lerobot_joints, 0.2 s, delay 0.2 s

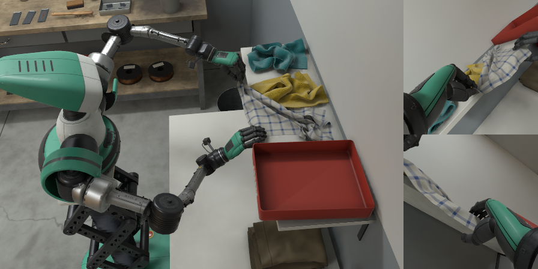R joints 79 25 -108 90 -50 -76 125, 624 1 1156, 97 16 -17, 17 4 99, 53, tips 15 13 125, 21 81 125, 4 81 125, -12 81 121, -28 83 109. L joints 128 71 -124 106 84 -19 18, 584 248 1229, 49 -22 -84, -76 37 -54, 0, tips 16 -43 124, 24 -51 126, 6 -47 125, -12 -47 122, -28 -49 109. Torso joints 363. Base. Camera 410 -938 2241, 0 67 -74, 100 -7 -6
{"right_j1.pos": 79.5, "right_j2.pos": 25.1, "right_j3.pos": -108.2, "right_j4.pos": 90.1, "right_j5.pos": -49.8, "right_j6.pos": -76.0, "right_j7.pos": 124.7, "right_grip.pos": 55, "right_thumb_x.pos": 15.3, "right_thumb_y.pos": 13.1, "right_thumb_z.pos": 124.9, "right_index_x.pos": 21.1, "right_index_y.pos": 80.7, "right_index_z.pos": 125.4, "right_middle_x.pos": 4.1, "right_middle_y.pos": 80.9, "right_middle_z.pos": 125.4, "right_ring_x.pos": -12.4, "right_ring_y.pos": 81.0, "right_ring_z.pos": 121.3, "right_little_x.pos": -27.6, "right_little_y.pos": 83.0, "right_little_z.pos": 109.3, "left_j1.pos": 128.3, "left_j2.pos": 71.4, "left_j3.pos": -124.2, "left_j4.pos": 106.5, "left_j5.pos": 83.6, "left_j6.pos": -19.4, "left_j7.pos": 17.7, "left_grip.pos": 0, "left_thumb_x.pos": 16.1, "left_thumb_y.pos": -43.0, "left_thumb_z.pos": 124.1, "left_index_x.pos": 24.2, "left_index_y.pos": -51.5, "left_index_z.pos": 126.1, "left_middle_x.pos": 5.6, "left_middle_y.pos": -46.9, "left_middle_z.pos": 125.5, "left_ring_x.pos": -12.3, "left_ring_y.pos": -46.8, "left_ring_z.pos": 121.6, "left_little_x.pos": -27.8, "left_little_y.pos": -48.5, "left_little_z.pos": 109.4, "t1.pos": 363.3, "forward.pos": 0.0, "left.pos": 0.0, "turn_left.pos": 0.0}

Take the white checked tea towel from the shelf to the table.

{"right_j1.pos": 80.4, "right_j2.pos": 26.2, "right_j3.pos": -107.3, "right_j4.pos": 92.3, "right_j5.pos": -49.0, "right_j6.pos": -75.6, "right_j7.pos": 123.1, "right_grip.pos": 54, "right_thumb_x.pos": 15.4, "right_thumb_y.pos": 13.9, "right_thumb_z.pos": 124.9, "right_index_x.pos": 21.1, "right_index_y.pos": 80.0, "right_index_z.pos": 125.3, "right_middle_x.pos": 4.1, "right_middle_y.pos": 80.0, "right_middle_z.pos": 125.7, "right_ring_x.pos": -12.4, "right_ring_y.pos": 80.3, "right_ring_z.pos": 121.3, "right_little_x.pos": -27.7, "right_little_y.pos": 83.0, "right_little_z.pos": 109.3, "left_j1.pos": 128.4, "left_j2.pos": 71.4, "left_j3.pos": -124.2, "left_j4.pos": 106.5, "left_j5.pos": 83.6, "left_j6.pos": -19.4, "left_j7.pos": 17.7, "left_grip.pos": 0, "left_thumb_x.pos": 18.7, "left_thumb_y.pos": -70.1, "left_thumb_z.pos": 110.7, "left_index_x.pos": 18.7, "left_index_y.pos": -33.3, "left_index_z.pos": 117.9, "left_middle_x.pos": 5.1, "left_middle_y.pos": -39.1, "left_middle_z.pos": 121.1, "left_ring_x.pos": -12.3, "left_ring_y.pos": -46.8, "left_ring_z.pos": 121.6, "left_little_x.pos": -27.7, "left_little_y.pos": -49.4, "left_little_z.pos": 109.3, "t1.pos": 363.3, "forward.pos": 0.0, "left.pos": 0.0, "turn_left.pos": 0.0}
